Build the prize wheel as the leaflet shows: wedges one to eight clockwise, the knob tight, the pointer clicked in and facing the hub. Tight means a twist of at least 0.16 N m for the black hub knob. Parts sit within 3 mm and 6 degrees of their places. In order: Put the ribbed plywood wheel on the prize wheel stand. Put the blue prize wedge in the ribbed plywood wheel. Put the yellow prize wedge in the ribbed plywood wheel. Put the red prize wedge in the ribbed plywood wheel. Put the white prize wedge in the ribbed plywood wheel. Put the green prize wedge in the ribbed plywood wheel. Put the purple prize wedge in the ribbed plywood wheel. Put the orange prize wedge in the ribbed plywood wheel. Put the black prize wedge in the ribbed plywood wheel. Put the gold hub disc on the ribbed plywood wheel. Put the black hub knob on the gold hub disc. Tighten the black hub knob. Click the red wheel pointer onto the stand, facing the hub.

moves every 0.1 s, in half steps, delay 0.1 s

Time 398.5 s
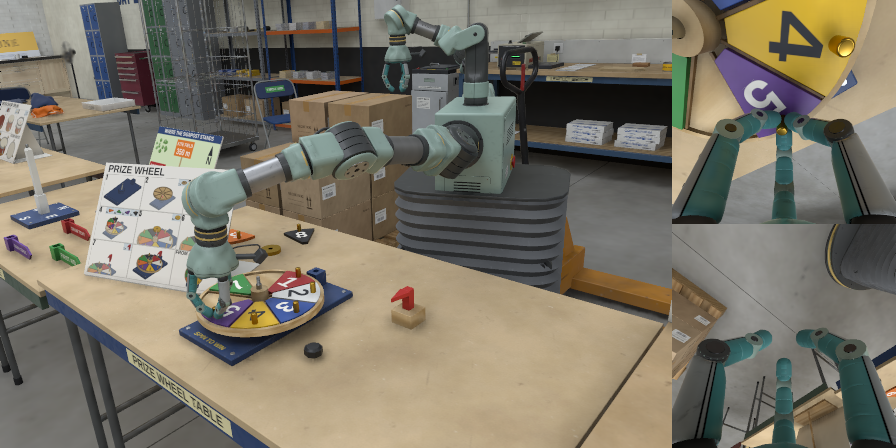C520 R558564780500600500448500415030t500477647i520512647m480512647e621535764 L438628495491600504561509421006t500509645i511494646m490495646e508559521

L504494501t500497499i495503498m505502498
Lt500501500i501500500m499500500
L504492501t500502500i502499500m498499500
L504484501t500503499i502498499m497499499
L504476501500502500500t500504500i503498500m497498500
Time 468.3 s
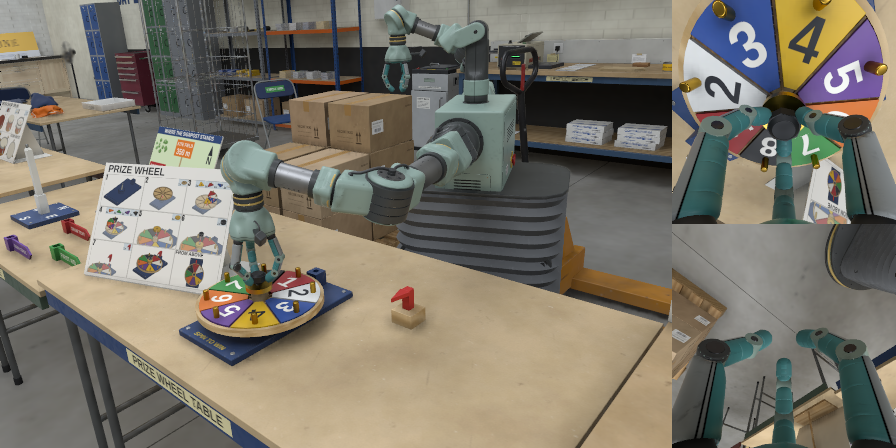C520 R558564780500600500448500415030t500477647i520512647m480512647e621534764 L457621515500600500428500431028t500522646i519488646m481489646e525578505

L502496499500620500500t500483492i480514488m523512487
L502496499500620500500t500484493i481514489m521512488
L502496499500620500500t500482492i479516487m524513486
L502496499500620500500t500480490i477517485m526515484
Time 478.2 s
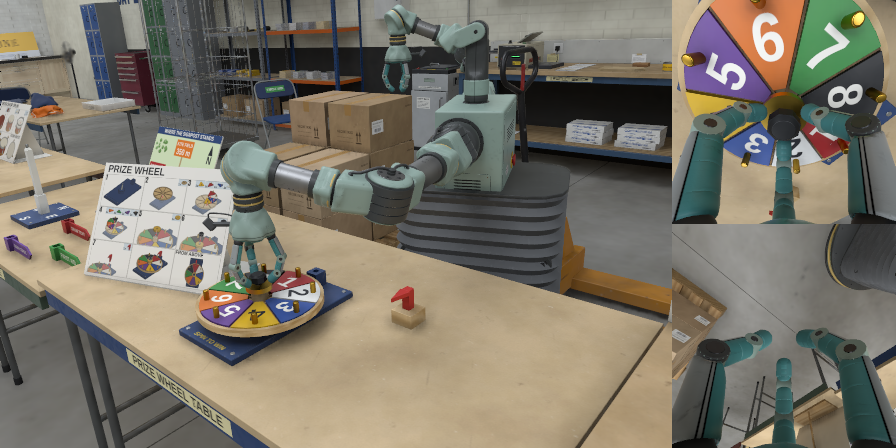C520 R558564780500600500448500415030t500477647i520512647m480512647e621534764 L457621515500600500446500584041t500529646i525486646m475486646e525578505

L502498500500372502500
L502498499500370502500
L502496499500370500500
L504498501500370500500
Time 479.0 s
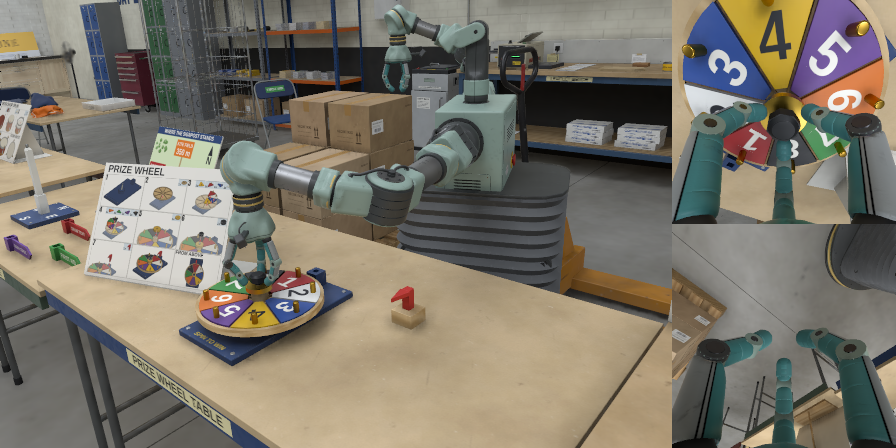C520 R558564780500600500448500415030t500477647i520512647m480512647e621534765 L457621515500600500420500440042t500529646i525486646m474485647e524579505

L504496501500370500500
L504498501500372500500
L502498500500372500500
L502498500500372500500
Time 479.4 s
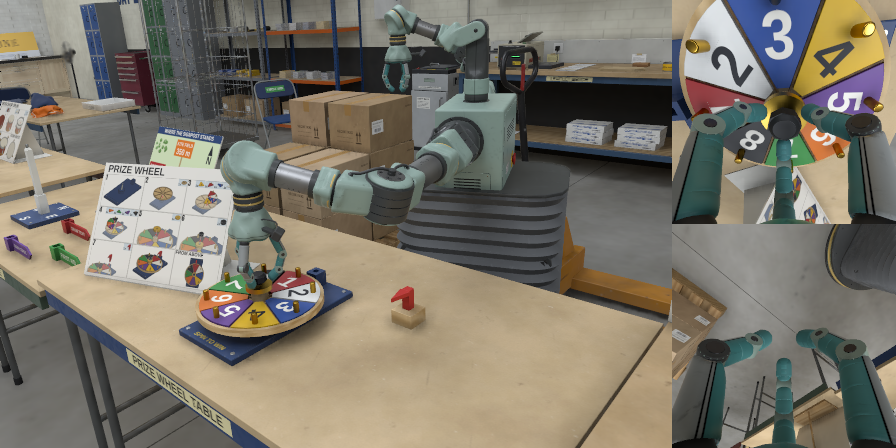C520 R558564780500600500448500415030t500477647i520512647m480512647e621534765 L457621515500600500480500402042t500529646i525486646m474485647e525578505

L502498499500378500500
L504498499500416500500
hold
L504498501500490500500
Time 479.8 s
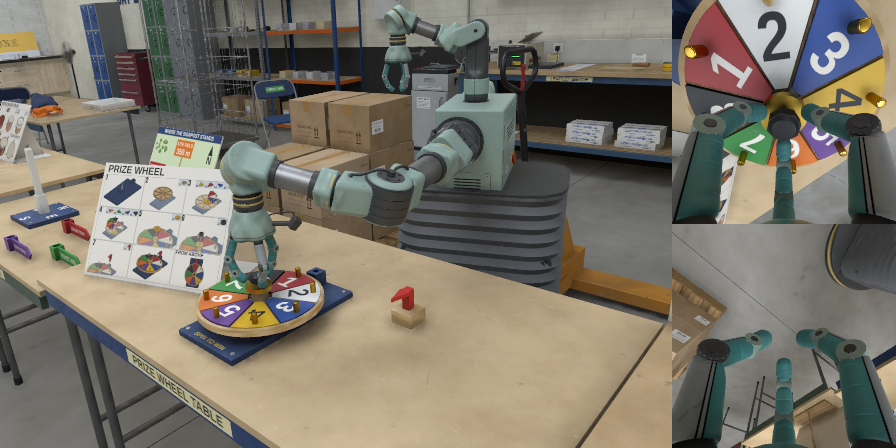C520 R558564780500600500448500415030t500477647i520512647m480512647e621534765 L457621515500600500545500411042t500529646i525486646m474485647e525579505

hold
hold
L502498500500502500500t500497501i497501501m504502500
L502498500500506502500t500496501i497502501m505503500
L502498500500508502500t500496500i496502500
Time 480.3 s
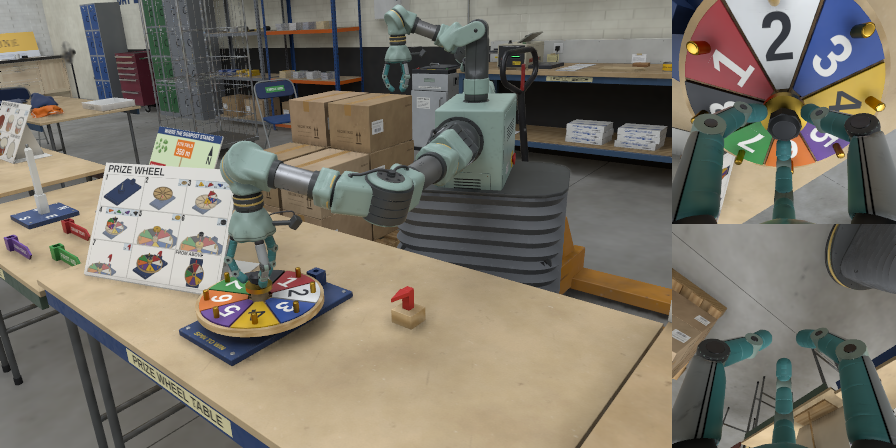C520 R558564780500600500448500415030t500477647i520512647m480512647e621534765 L457621515500600500545500410038t500527647i523486647m477486647e524579505

L502496499500510500500t500494500i495503500m505503500
L502496500500516500500t500496498i495503498m504503498
L502498500500530500500t500486494i482510491m517510491
L502498500500562500500t500478488i472516482m527515483
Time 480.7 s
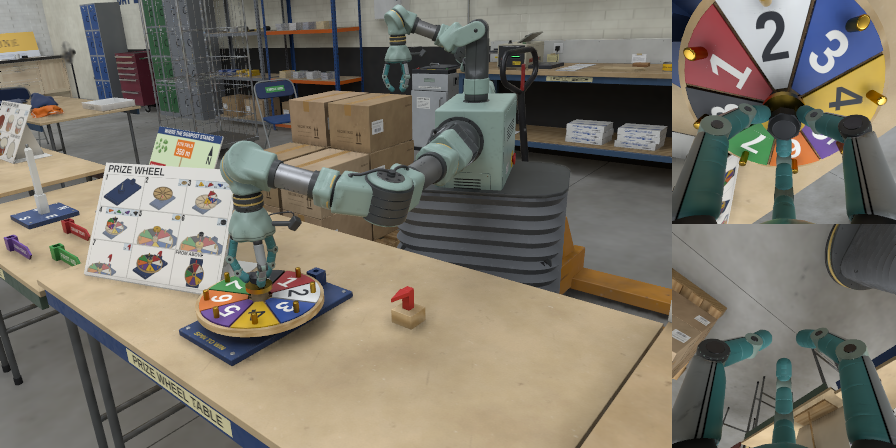C520 R558564780500600500448500415030t500477647i520512647m480512647e621534765 L457621515500600500537500407031t500524647i521488647m480489646e524579505

L502496499500594500500t500477488i473517482m526515483
L502496500500614500500t500482492i479514487m520512488
L504496501500620502500t500481491i477515486m522513487
L502496500500620502500t500479490i474517483m525515484
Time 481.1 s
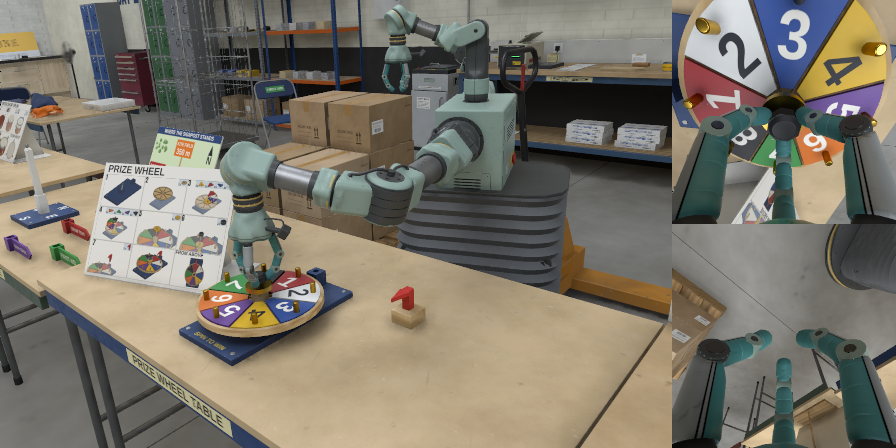C520 R558564780500600500448500415030t500477647i520512647m480512647e621534765 L457621515500600500470500405028t500522646i519488646m482489646e525578505

L502496499500620500500t500476488i471519480m528517481
L502496499500620500500t500481491i477516486m522513487
L502496500500622500500t500480490i476517484m523515485
L502496500500622502500t500478489i473519482m526516483
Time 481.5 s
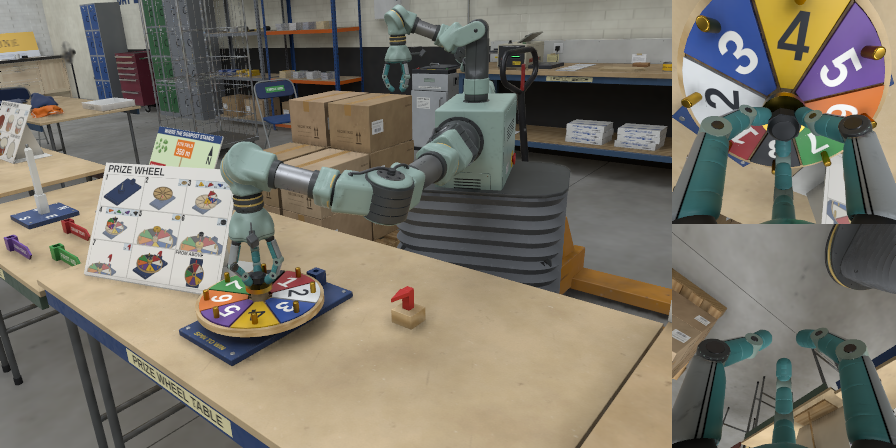C520 R558564780500600500448500415030t500477647i520512647m480512647e621534765 L457621515500600500417500444028t500522646i519488646m482489646e525578505

L502496500500622500500t500476487i471520479m528518480
L502496500500620500500
L502496500500620500500t500479489i474519482m525516483
L502496500500620502500t500478488i473519481m526517482
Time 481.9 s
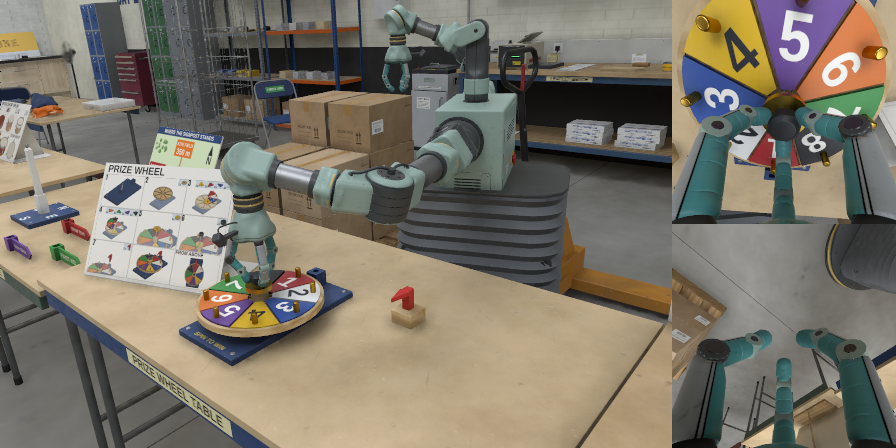C520 R558564780500600500448500415030t500477647i520512647m480512647e621534765 L457621515500600500404500527027t500522645i519488646m482489645e525578505

L502496500500622502500t500477488i472520480m528517481
L502496500500622500500
L502496500500622500500
L500496500500620500500
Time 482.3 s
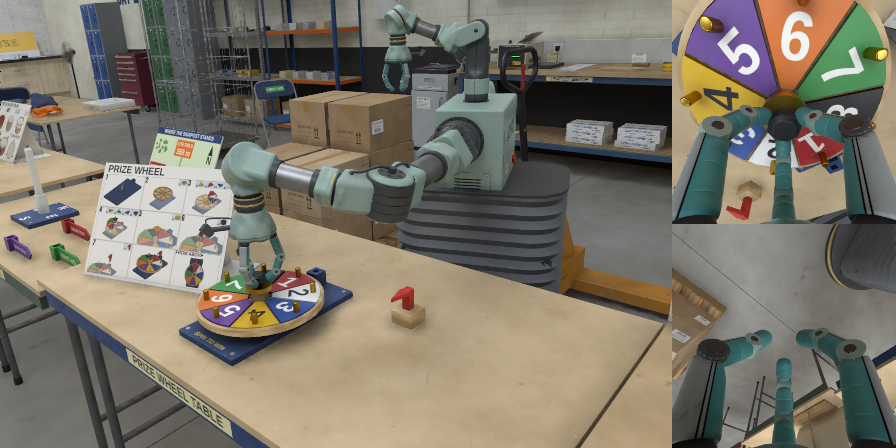C520 R559564780500600500448500415030t500477647i520512647m480512647e621534765 L457621515500600500442500581027t500522646i519488646m482489645e525577505

L502496500500620500500
L502496500500622500500
L502496500500622500500
L501496502500622500500
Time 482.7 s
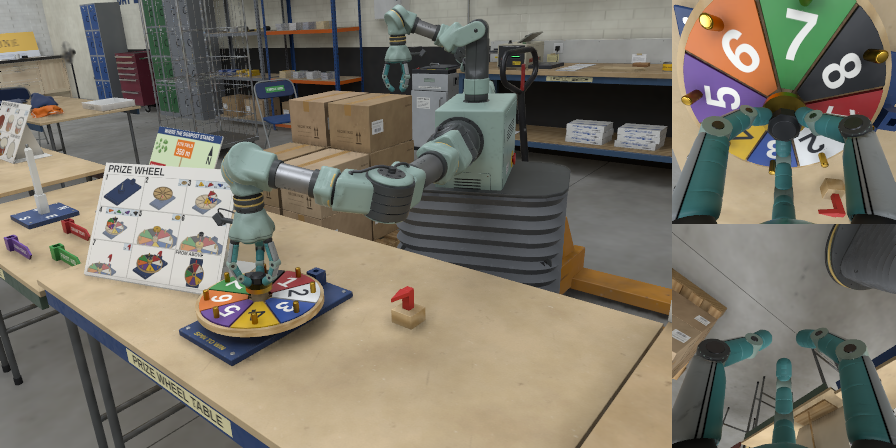C520 R558564780500600500448500415030t500477647i520512647m480512647e621534765 L457621515500600500515500599027t500522646i518488646m482489645e525577505

L501496502500614500500
L501496502500578500500i473521480m527517481
hold
L501496502500510500500
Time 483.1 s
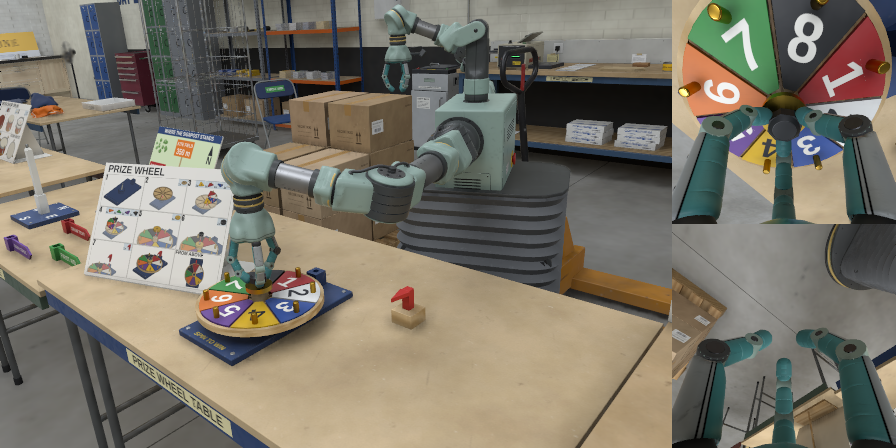C520 R558564779500600500448500415030t500477647i520512647m480512647e621534765 L457621515500600499570500571027t500522646i519488646m482489645e525577505

hold
hold
L503496503502496500500t500482491i479516486m522513487
L503496503502494500500t500494498i492506497m508505497
L503496503500492500500t500501500i501500500m499500500
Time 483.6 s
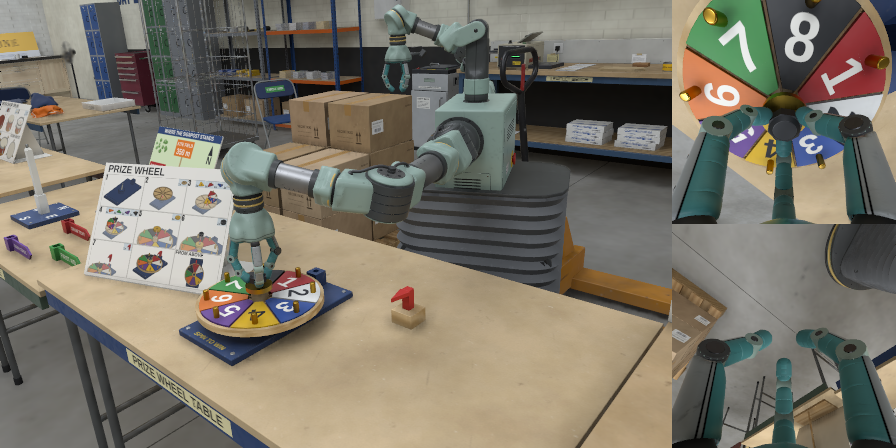C520 R558564779500600500448500415030t500477647i520512647m480512647e621534765 L457621515500600500571500571027t500522646i519488646m482489645e525577505

L503496503500488500500t500502500i502499500m498499500
L503496503500470500500t500503500i502498500m497499500
L504496501500448500500t500503500i503498500m497499500
L504498501500420500500
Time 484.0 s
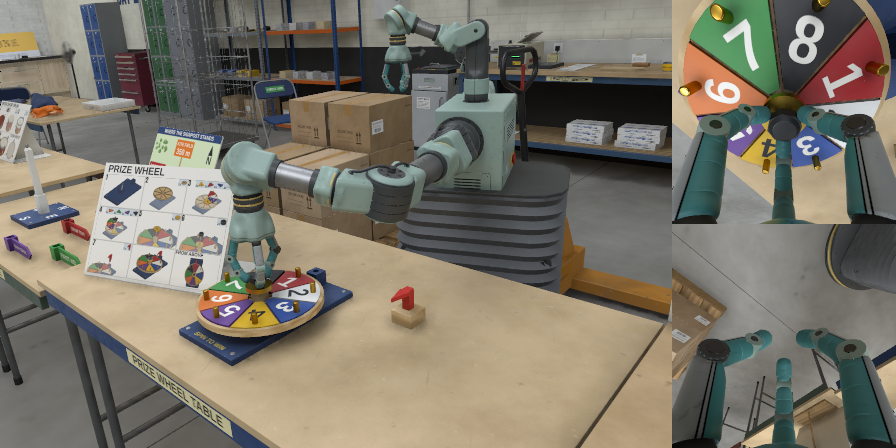C520 R558564780500600500448500415030t500477647i520512647m480512647e621534765 L457621515500600500561500579034t500525646i521487646m479487646e525577505

L502498500500398500500m498500499
L502498500500386500500
L502498500500382500500t500501500i502500500m498499500
L502498499500382500500t500502500
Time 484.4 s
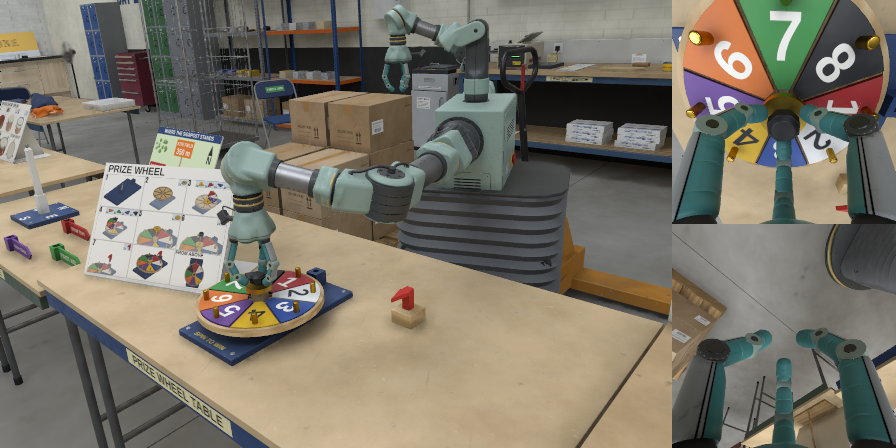C520 R559564780500600500448500415030t500477647i520512647m480512647e621534765 L457621516500600500511500599038t500527646i523486646m477487646e525577505

L502496499500382500500
L502496500500382500500
L504498501500382500500
L504498501500382500500
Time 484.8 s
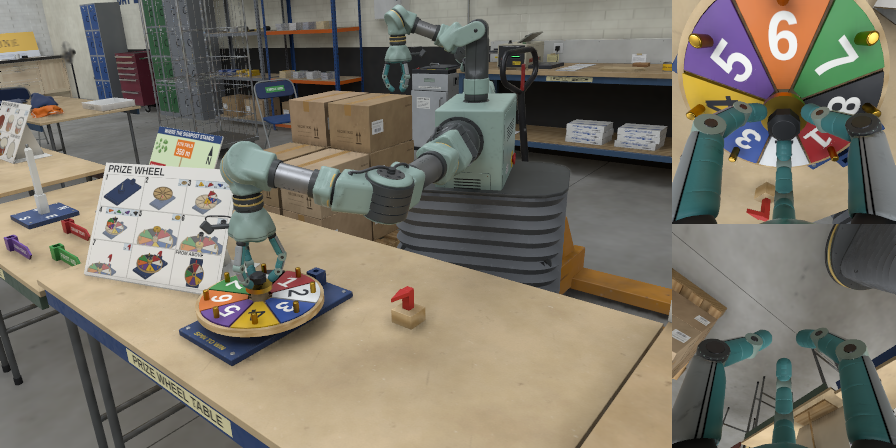C520 R558564780500600500448500415030t500477647i520512647m480512647e621534765 L457621515500600500440500580041t500529646i525486647m475486646e525578505

L502498500500382500500
L502498500500382500500
L502498500500382500500
L504498501500382500500
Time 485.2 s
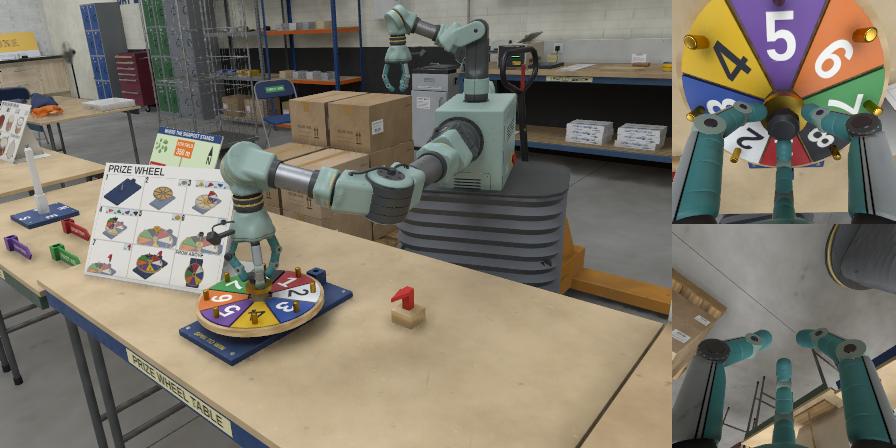C520 R558564780500600500448500415030t500477647i520512647m480512647e621534765 L457621515500600500401500517041t500529646i525486647m475486646e525578505

L504496501500382500500
L504496501498382500500
L502496500498382500500
L502498500500382500500
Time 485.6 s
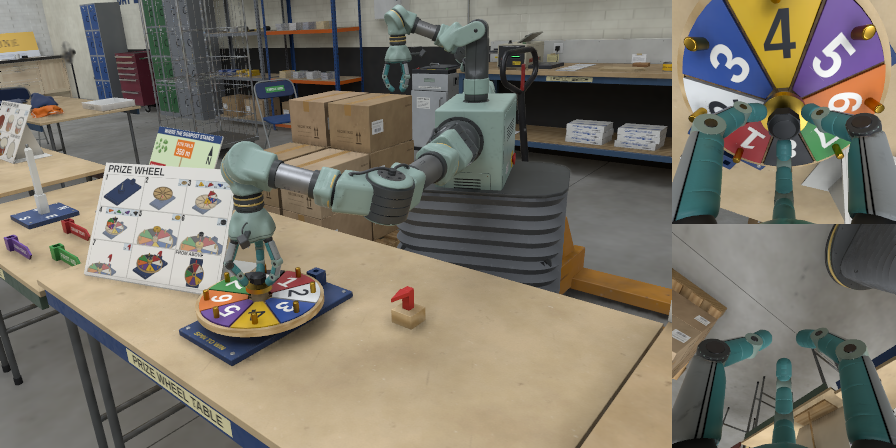C520 R559564780500600500448500415030t500477647i520512647m480512647e621534765 L457621515500600500422500437041t500529646i525486647m475486646e525579505

L502500499500382500500
L502498499500382500500
L502498499500382500500
L504498501500382500500
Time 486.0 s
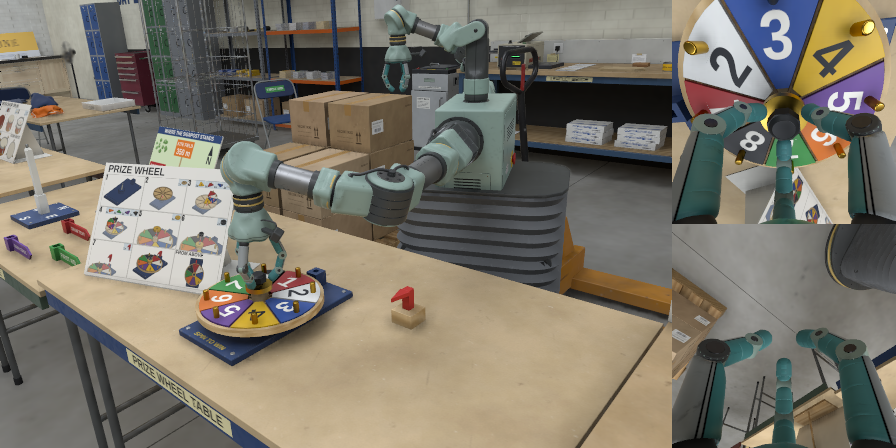C520 R558564780500600500448500415030t500477647i520512647m480512647e621534765 L457621515500600500478500403041t500529646i525486647m475486646e525579505

L504498501500388500500
L504498501500424500500
L502496500500464500500
hold
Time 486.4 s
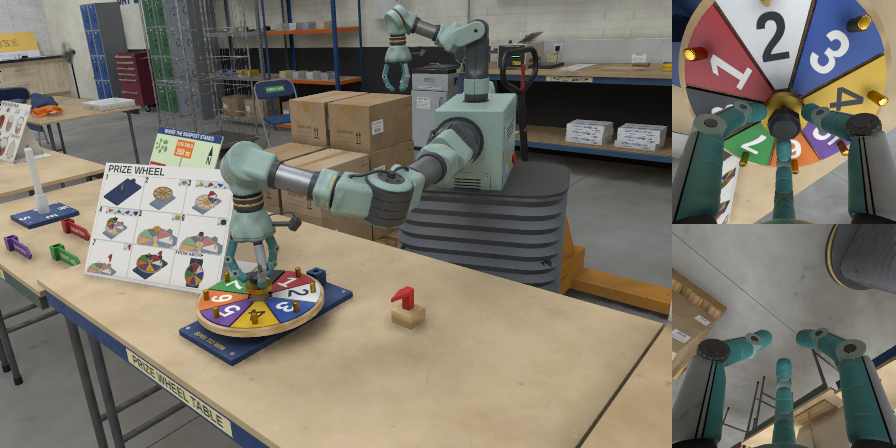C520 R558564780500600500448500415030t500477647i520512647m480512647e621534765 L457621515500600500546500411041t500529646i525486647m475486646e524580505

hold
L504498499
hold
hold
